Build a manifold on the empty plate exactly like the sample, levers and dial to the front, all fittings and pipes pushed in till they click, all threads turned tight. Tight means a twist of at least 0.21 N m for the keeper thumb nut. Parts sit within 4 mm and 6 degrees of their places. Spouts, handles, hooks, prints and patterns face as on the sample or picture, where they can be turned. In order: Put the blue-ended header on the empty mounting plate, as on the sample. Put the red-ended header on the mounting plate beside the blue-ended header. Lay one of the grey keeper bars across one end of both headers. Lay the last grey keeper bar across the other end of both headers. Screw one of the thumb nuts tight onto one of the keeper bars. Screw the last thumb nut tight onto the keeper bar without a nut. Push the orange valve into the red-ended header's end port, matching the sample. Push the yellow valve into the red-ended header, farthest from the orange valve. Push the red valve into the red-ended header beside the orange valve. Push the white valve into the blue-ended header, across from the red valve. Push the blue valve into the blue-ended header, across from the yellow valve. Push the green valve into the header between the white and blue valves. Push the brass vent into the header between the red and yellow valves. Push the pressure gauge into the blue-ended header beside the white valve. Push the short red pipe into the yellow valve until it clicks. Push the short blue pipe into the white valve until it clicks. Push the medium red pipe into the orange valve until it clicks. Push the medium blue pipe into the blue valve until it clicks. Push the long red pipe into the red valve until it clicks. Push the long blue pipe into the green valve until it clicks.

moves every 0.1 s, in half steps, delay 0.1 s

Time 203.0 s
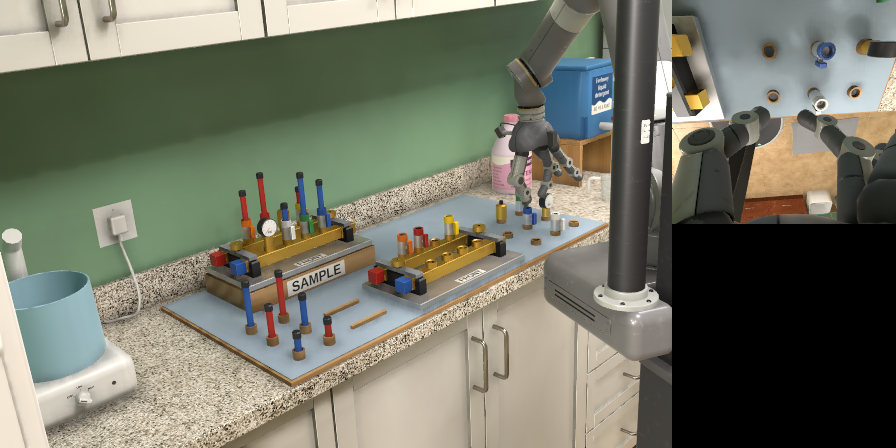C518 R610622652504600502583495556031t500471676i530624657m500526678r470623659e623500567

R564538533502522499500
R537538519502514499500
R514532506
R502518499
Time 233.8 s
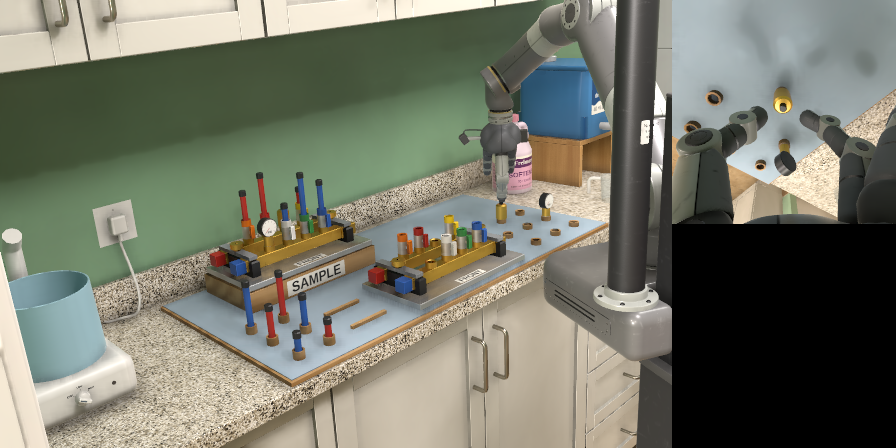C518 R596629689500600505516495599037t500468676i530623659m500529678r470624657e622521599

hold
hold
R500508500
R500518500
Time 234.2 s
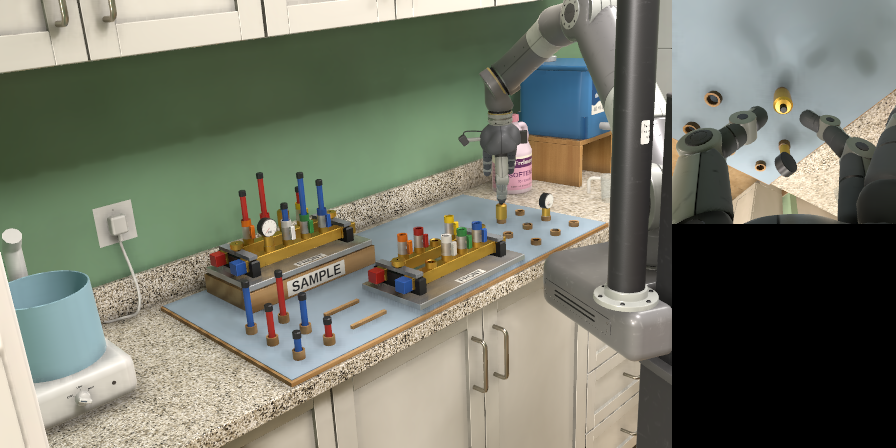C518 R596629689501600505516495599037t500468676i530623659m500529678r470624657e622521599

R498532501
R498540501
R499536498
R500524500
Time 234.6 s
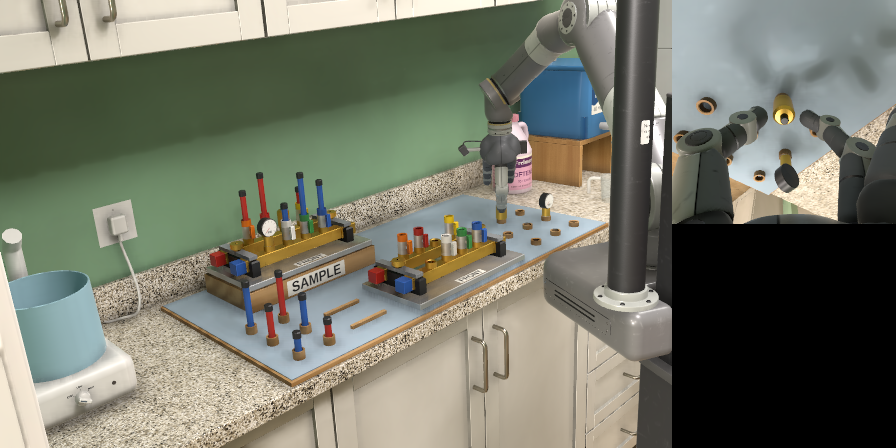C518 R596636689501600505516495599037t500468676i530623659m500529678r470624657e622523601

hold
R500502500
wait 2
Rt500504500i500502498m500497500
R500500500500498500500t500512500m500489500
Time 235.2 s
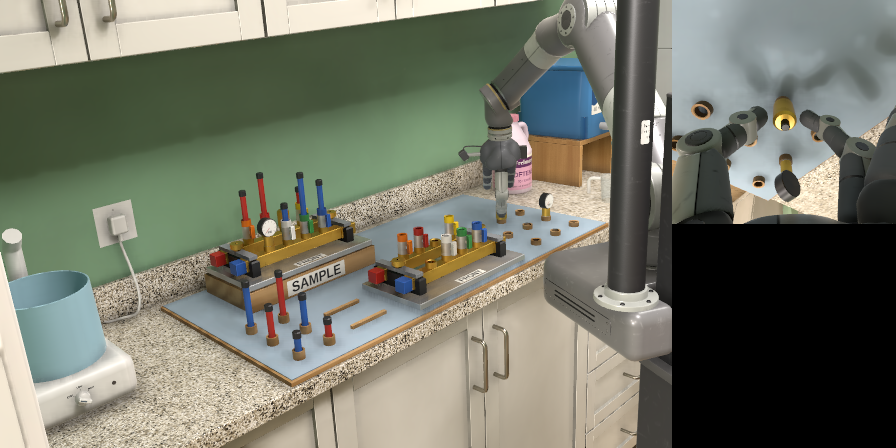C518 R595639689501600505516495599037t500468676i530623659m500529678r470624657e621524602

Rm500489500
Rt500504499m500495499r500500501
Rt500512495i500500499m500481492r500495504
Rt500523489i500497503m500463481r500493506
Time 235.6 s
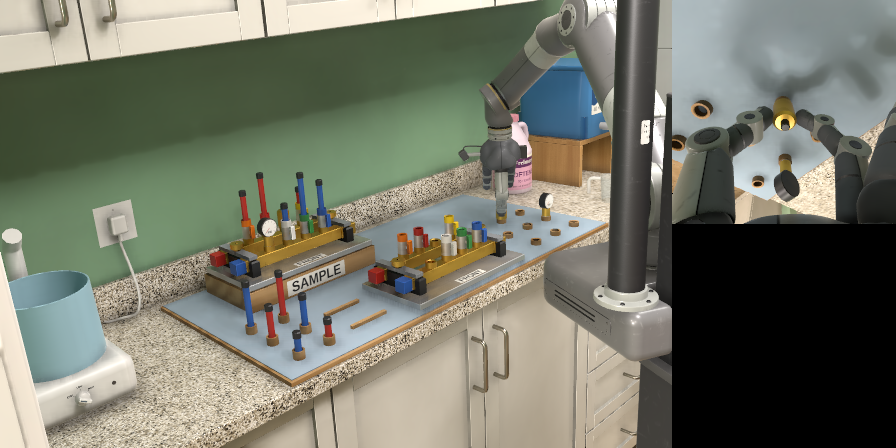C518 R595639689501600505515495599024t500476676i530622660m500523679r470624657e621524602

R500500500500502500500t500530485i500494505m500455474r500492506
R500496500i500493505m500456475r500492506
R500486500t500530485i500493505m500455474r500492506
R500472500t500530486i500494504r500492505
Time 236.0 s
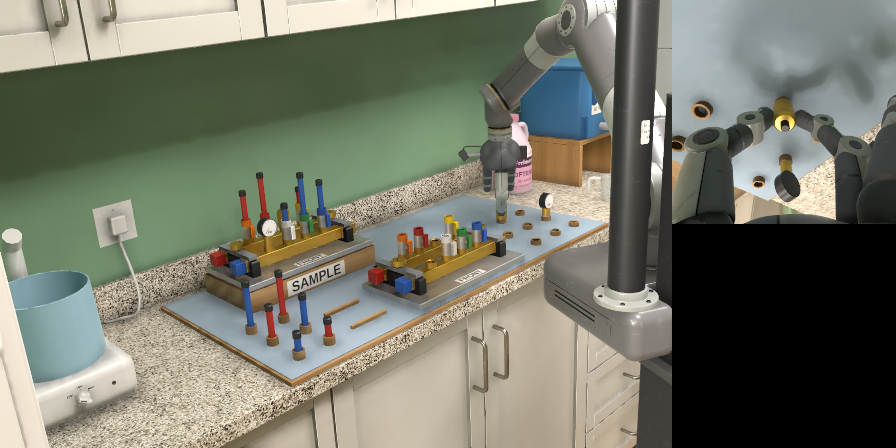C518 R595639689501600505516495599020t500478675i530615665m500521677r470616664e621524602

R497446495i500493505r500492505
R491424487i500493505r500492505
R477416469500498500500i500495503r500492505
R463426449500496500500i500501499r500492505
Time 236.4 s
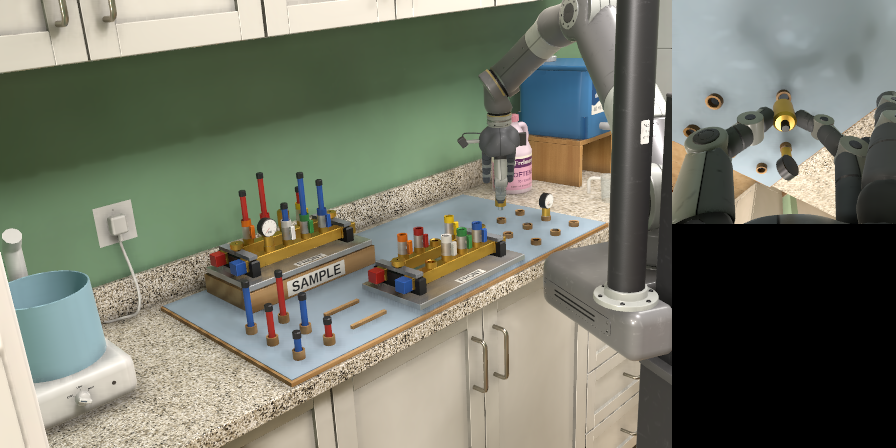C518 R595630688501600505516494599020t500478675i530609670m500521677r470607669e621519597

R448446432500494500500r500491504
R440466421500494500500
R438482417499494498500e492466448
R438486417499494498500
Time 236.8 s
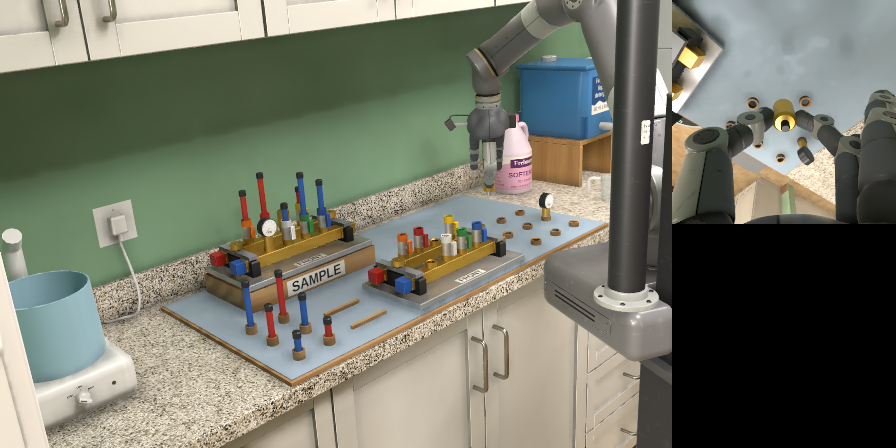C518 R586616676500600506512494599020t500478675i530603674m500521677r470597675e619510585

R438486417500494500500
R436486414500494500500
R437488415500494500500
R438488417500492500500
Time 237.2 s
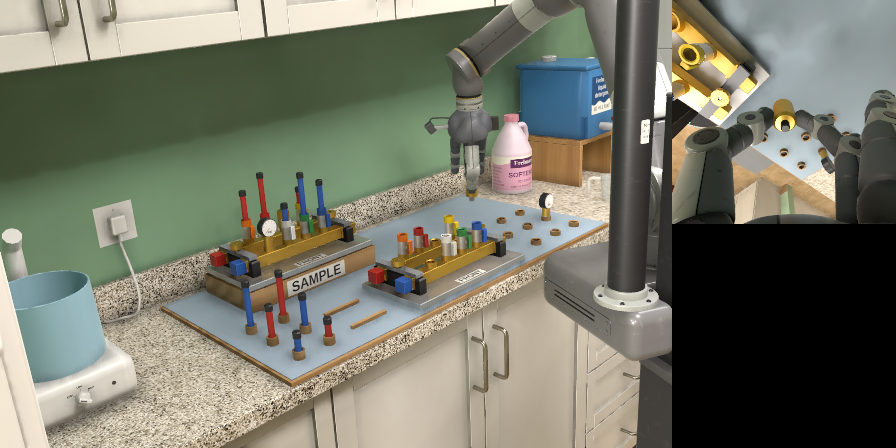C518 R572613657501600507508493599020t500478675i530603673m500521677r470595676e617503573

R438486417500492500500
R437488415500494500500
R438494417500494500500
R441504423500494500500
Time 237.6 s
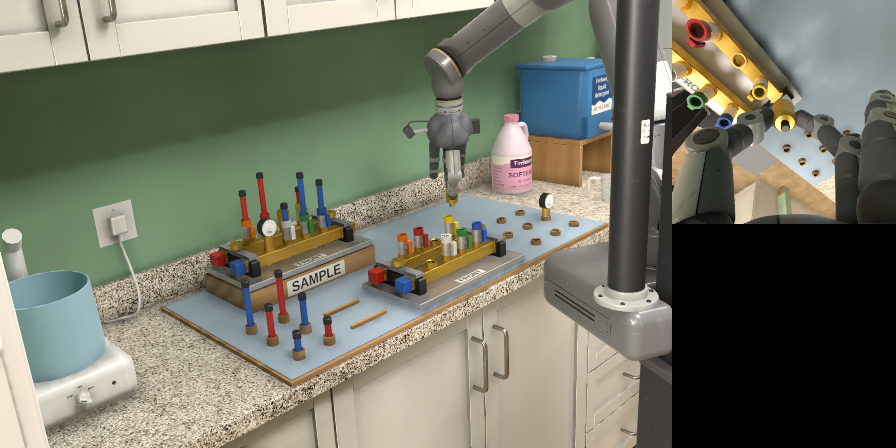C518 R558610639500600508503492600020t500478675i530603673m500521677r470595676e615500563

R454530440
R469552462500496500500
R486552482
R496534493499500503500
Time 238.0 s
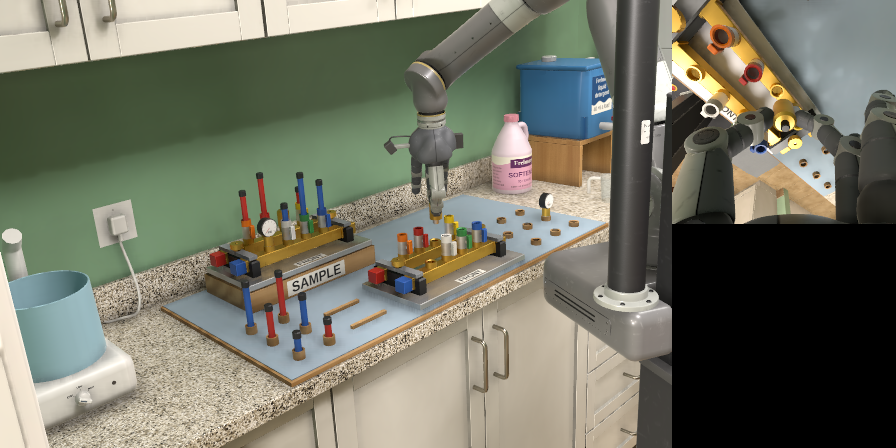C518 R546616623501600509498491600020t500478675i530603673m500521677r470595676e611500561

R501516497
hold
R501500502
hold
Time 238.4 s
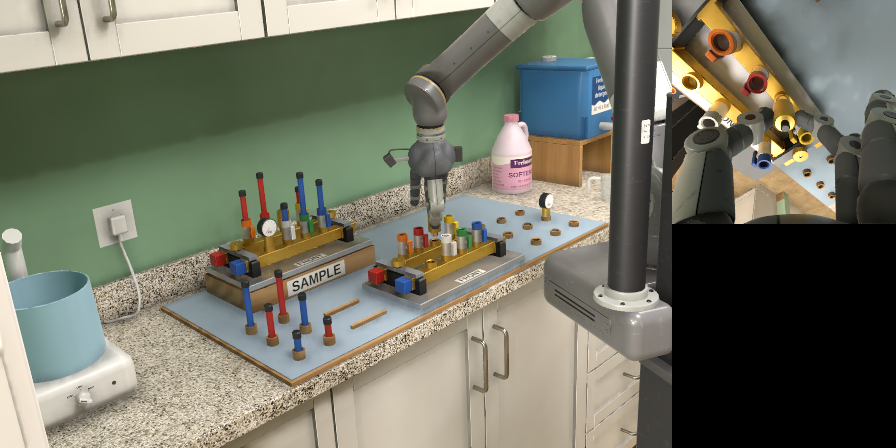C518 R545621622500600509499491600020t500478675i530603673m500521677r470595676e610500563

hold
R499504503498500496500
R499510503496500496500
R499514503
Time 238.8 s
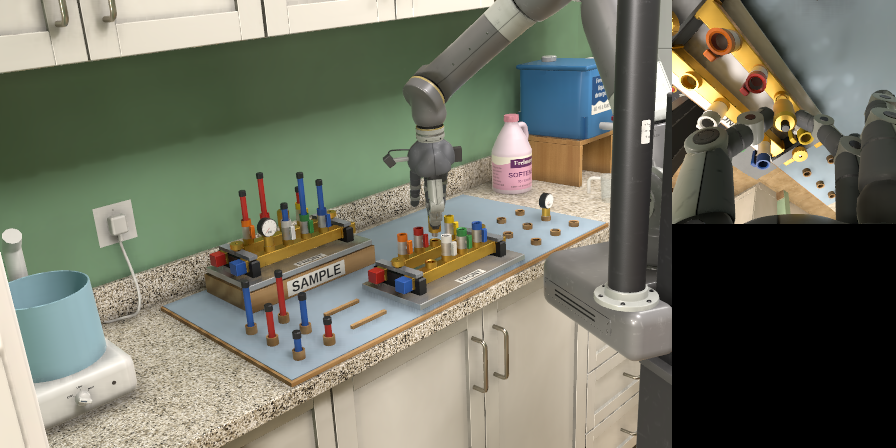C518 R545621623501600508498492600020t500478675i530603673m500521677r470595676e610501564

R501514502
R501516497
R501518497
R502520499
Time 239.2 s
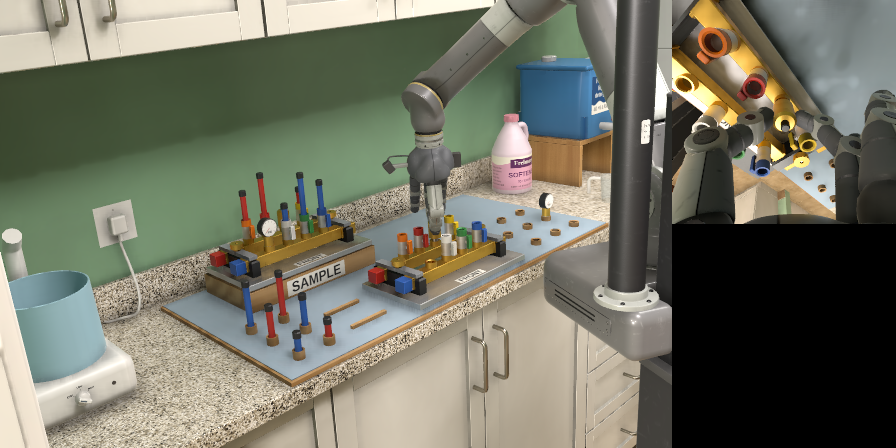C518 R545625623502600506498494600020t500478675i530603673m500521677r470595676e608502566

R501518497
R501522497
R502526499
R502526499
